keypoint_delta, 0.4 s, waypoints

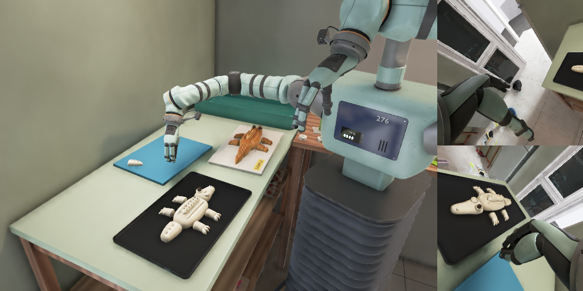R -146 523 877, 0 100 1, -20 0 -98, 5, tips 13 29 105, 18 48 105, 4 46 106. L 177 208 502, 0 100 0, 74 0 67, 81, tips 13 10 103, 18 -89 104, 3 -90 105. Base. Camera 1474, 1 47 88, 100 -2 0

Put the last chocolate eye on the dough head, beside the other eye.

R583504423492500495508499504t500507498i500495498m499497499 L500500500
